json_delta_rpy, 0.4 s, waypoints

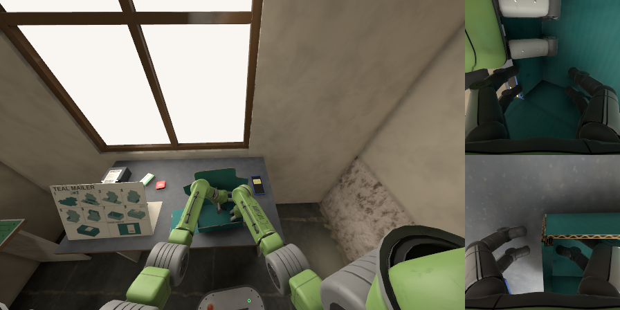R 460 -120 12, 1 -5 -100, 0 100 -5, 43, tips 18 -30 131, 18 29 131, -18 29 131, -18 -29 131. L 535 -67 60, 6 -58 -81, 5 81 -58, 80, tips 18 49 147, 18 -46 146, -18 -44 147, -18 50 147. Base. Camera 106 -13 868, 70 -10 -70, -14 -99 0

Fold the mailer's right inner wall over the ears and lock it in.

{"right": {"position": {"x": 2.9, "y": -1.0, "z": 0.7}, "rotation": {"roll": 0.0, "pitch": 0.2, "yaw": 0.0}, "grip": 0.35, "thumb": {"thumb_x": 0.0, "thumb_y": -0.3, "thumb_z": 0.0}, "index": {"index_x": 0.0, "index_y": 0.9, "index_z": 0.2}, "middle": {"middle_x": 0.0, "middle_y": 0.6, "middle_z": 0.1}, "ring": {"ring_x": 0.0, "ring_y": -1.2, "ring_z": -0.4}}, "left": {"position": {"x": -4.4, "y": 1.7, "z": 0.0}, "rotation": {"roll": 4.0, "pitch": 1.3, "yaw": 0.6}, "grip": 0.37, "thumb": {"thumb_x": 0.0, "thumb_y": 0.4, "thumb_z": 0.3}, "index": {"index_x": 0.0, "index_y": 32.2, "index_z": -2.8}, "middle": {"middle_x": 0.0, "middle_y": 30.1, "middle_z": -4.3}, "ring": {"ring_x": 0.0, "ring_y": 0.1, "ring_z": 0.1}}, "base": {"forward": 0.0, "left": 0.1, "turn_left": 0.0}}
